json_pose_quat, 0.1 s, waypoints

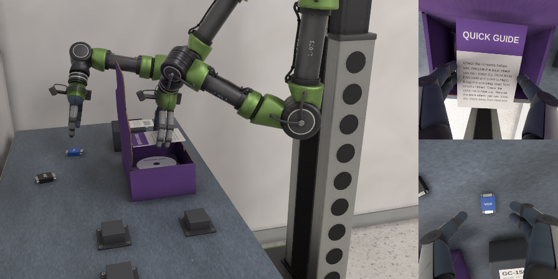R 673 -243 94, 19 -2 -98, -9 -100 0, 75, tips 0 -47 146, 12 45 147, -12 45 147. L 430 16 133, 20 -1 -98, 0 -100 1, 100, tips 0 59 146, 12 -59 147, -12 -57 146. Base. Camera 624 1244 594, -25 -90 -36, -96 27 0
{"right": {"position": [0.673, -0.243, 0.094], "rotation": [0.005, 0.994, -0.045, 0.096], "gripper": 0.075, "thumb": [0.000, -0.047, 0.146], "index": [0.012, 0.045, 0.147], "middle": [-0.012, 0.045, 0.147]}, "left": {"position": [0.430, 0.016, 0.133], "rotation": [0.003, 0.995, -0.001, 0.102], "gripper": 0.100, "thumb": [0.000, 0.059, 0.146], "index": [0.012, -0.059, 0.147], "middle": [-0.012, -0.057, 0.146]}, "base": [0.000, 0.000, 0.000]}

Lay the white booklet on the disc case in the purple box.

{"right": {"rotation": [0.005, 0.994, -0.045, 0.098], "index": [0.012, 0.046, 0.147], "middle": [-0.012, 0.046, 0.147]}, "left": {"position": [0.434, 0.016, 0.116], "rotation": [0.000, 0.995, 0.003, 0.104], "gripper": 0.085, "thumb": [0.000, 0.050, 0.147], "index": [0.012, -0.053, 0.148], "middle": [-0.012, -0.049, 0.147]}, "base": [-0.001, 0.000, 0.000]}
